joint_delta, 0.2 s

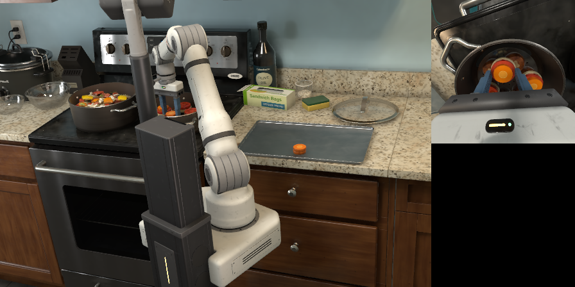R joints -64 30 86 0 65 53, 310 525 94, -1 -1 -100, -20 98 0, 52. Torso joints 461. Base. Camera -996 -1084 923, 62 66 -43, 69 -71 -10

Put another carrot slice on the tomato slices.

R507476497500527493500 B500500500
